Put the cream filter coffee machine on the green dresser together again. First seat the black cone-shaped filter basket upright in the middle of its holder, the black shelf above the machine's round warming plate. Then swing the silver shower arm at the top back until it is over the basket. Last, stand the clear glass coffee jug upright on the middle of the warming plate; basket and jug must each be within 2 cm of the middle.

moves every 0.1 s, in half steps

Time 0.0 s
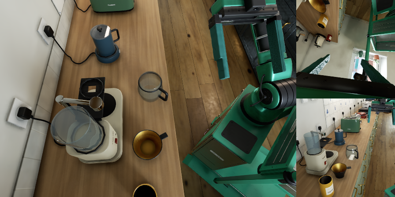C563 R557578305512541410598509517128e611600430

R504500498
R498502496503500505500
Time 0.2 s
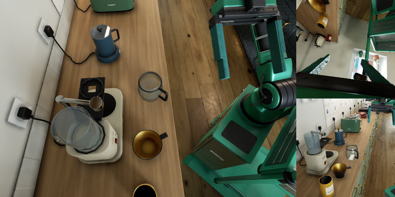C563 R557578305511542410598509517128e611600430

R490508494506500515500
R482516487511498526500
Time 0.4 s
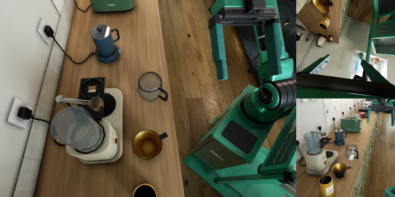C563 R556580305509545411597516517128e613597429

R474524484515498537500
R470530482521496545500
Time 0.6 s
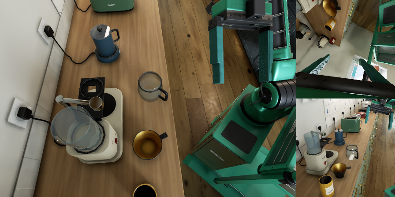C563 R552583303502551414593530520128e619590425

R467530483524496546500
R465530480526494545500
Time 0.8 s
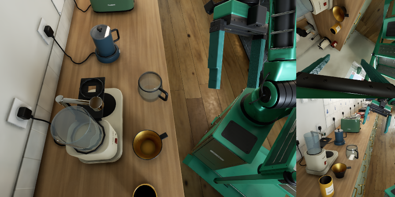C563 R548586301494559419586543526128e626581419

R464532482526492547500
R464532482527490544500
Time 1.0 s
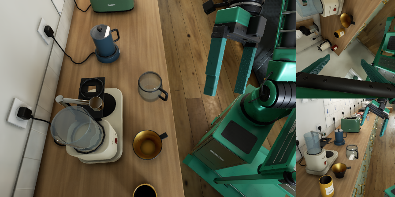C563 R544590299486565425576555534128e633572411

R465532484529490544500
R464536482533488542500
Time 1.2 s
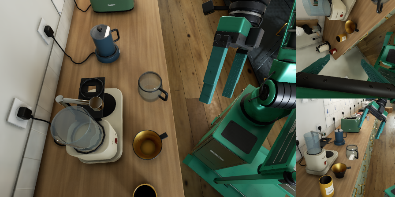C563 R540594298479570432565562544128e639564402

R464536482534486539500
R461540482535484538500
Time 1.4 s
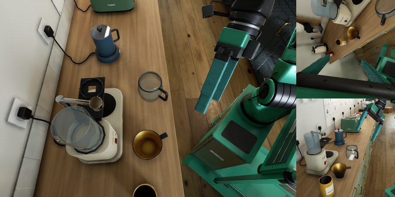C563 R535598296472575440552565556128e643558392

R463542481537484537500
R462546479539482536500
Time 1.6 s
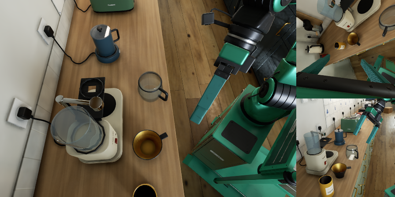C563 R531604294465578449539562568128e646552382

R461548482540482534500e496466417
R459554481541480531500e484470421
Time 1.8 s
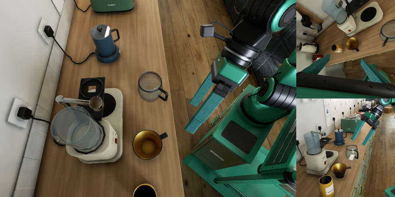C563 R526609292459581458526555579128e647548372

R457558477542478530500
R456564475546478528500
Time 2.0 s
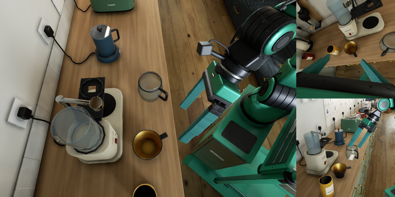C563 R521616290453582467513543589128e645546364

R457566477548476527500
R457570477546476524500
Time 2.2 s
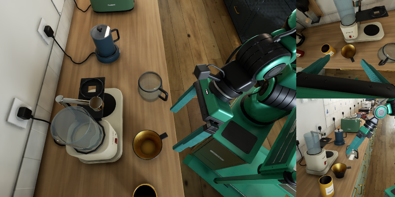C563 R516624287448582477501527596128e642543354

R454572476544478520500
R456576480540482516500
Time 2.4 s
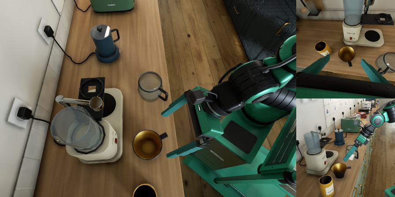C563 R510632285444582486491511599128e638542343

R460576484528488510500
R471564488514494506500
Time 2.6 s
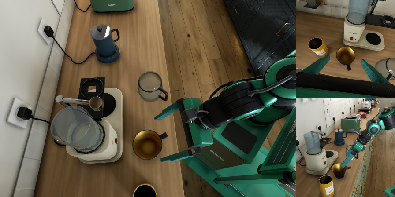C563 R506641284442581491487501599128e633541334

R483546493505498502500
R491524496
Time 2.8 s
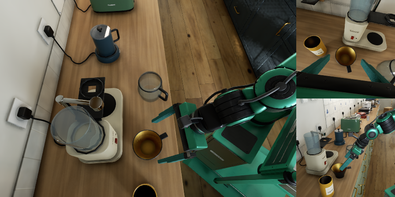C563 R504645283442581492486500599128e630542329

R498508496
hold
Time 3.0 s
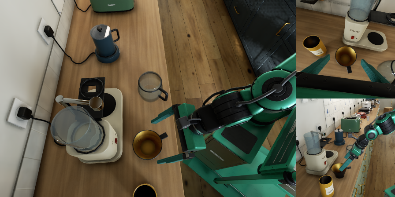C563 R504646283442581492487500599128e629542328

hold
hold
